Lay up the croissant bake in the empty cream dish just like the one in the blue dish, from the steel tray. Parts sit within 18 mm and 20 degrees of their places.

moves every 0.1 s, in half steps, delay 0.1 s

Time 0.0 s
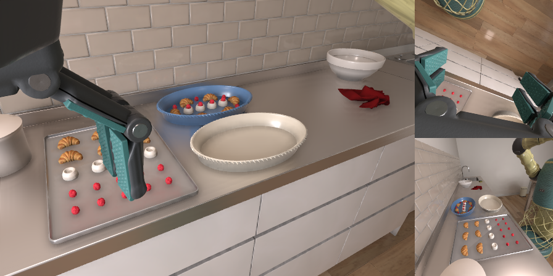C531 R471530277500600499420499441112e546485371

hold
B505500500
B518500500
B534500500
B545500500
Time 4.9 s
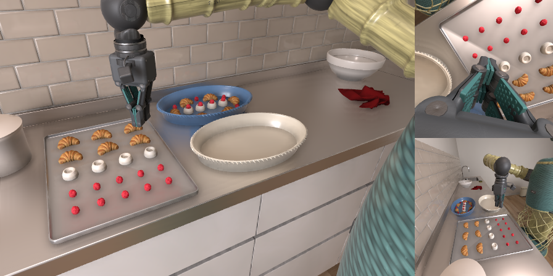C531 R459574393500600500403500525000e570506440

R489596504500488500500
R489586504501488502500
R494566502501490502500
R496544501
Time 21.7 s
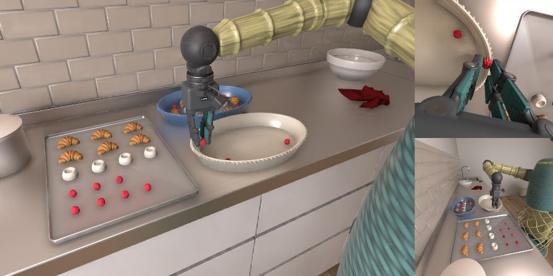C531 R497592406499600501407499463016e604518454

R603502516e604514507
R604502515
R604504515
R602508514
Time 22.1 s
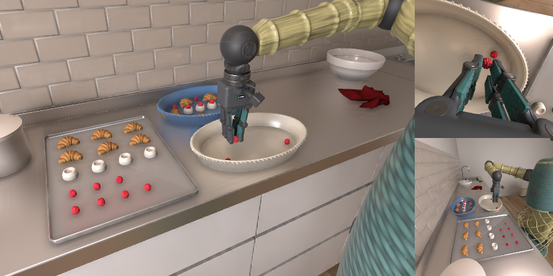C531 R519593410499600501407499463016e627520455

R597512513
R580516511
R554522509
R527518506e528520497
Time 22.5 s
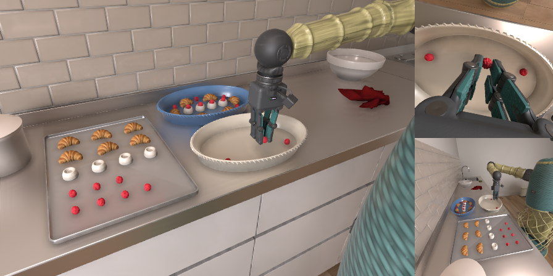C531 R538595413499600501407499463016e649523453

R511508501499500498500
hold
R499500498
hold
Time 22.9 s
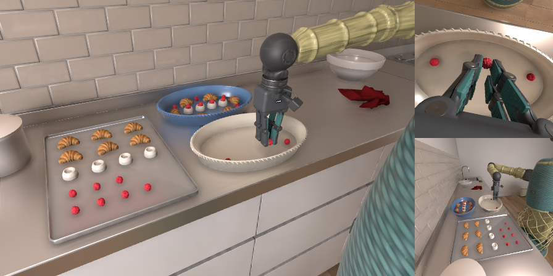C531 R540597413499600501407500463016e653525453

hold
hold
R500526500
R498550501
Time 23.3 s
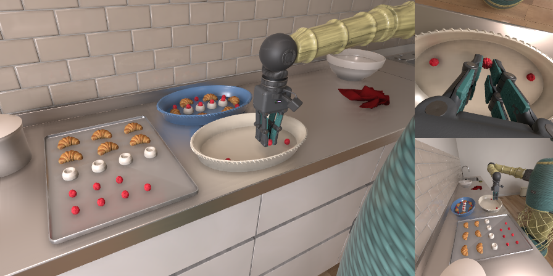C531 R540598413499600501407500463016e653525453

R498556501
R500546500
R502526499
R500510500500500500506
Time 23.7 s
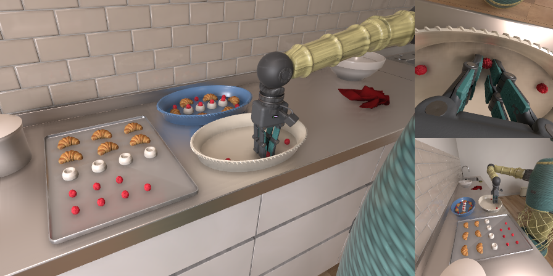C531 R540609413500600500407500463016e651529454

hold
hold
R499500498
R499496498
R499474498
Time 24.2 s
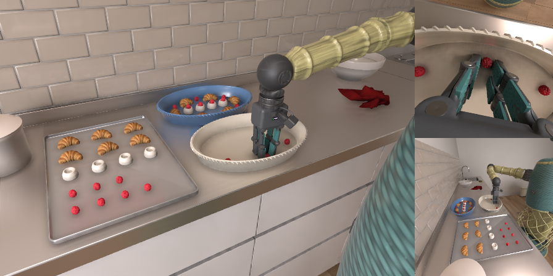C531 R540609413500600500407500463022e651530454

R495448497500502500500e503482497
R480432492500512500500
R460432482500522500478
R433452470500528500500
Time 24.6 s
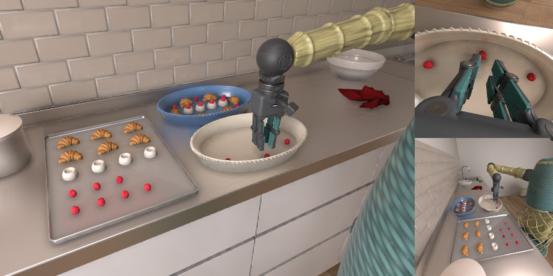C531 R537598412499600500405500469021e650526453

R415474461499534498500
R408488459500538500500e384478508
R406494458500538500500
R407498457501538502500
